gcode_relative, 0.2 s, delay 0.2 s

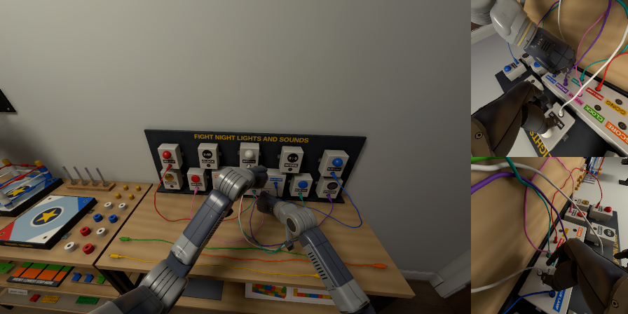R 639 -96 76, 85 -23 -48, 19 97 -12, 7, tips 15 31 125, 16 63 125, 6 44 74, -10 40 66, -22 39 60. L 641 -8 221, 92 25 -30, -12 92 38, 8, tips 16 -30 125, 16 -63 125, 6 -44 74, -10 -41 65, -22 -39 59. Base. Camera 123 6 627, 84 7 -54, 8 -100 0

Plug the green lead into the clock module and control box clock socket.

T1 G91 G1 X-19.6 Y-7.0 Z4.3 A2.6 B2.5 C-7.7 S7.5
T2 G91 G1 X-20.4 Y23.0 Z0.2 A-1.9 B-0.5 C4.3 S8.2
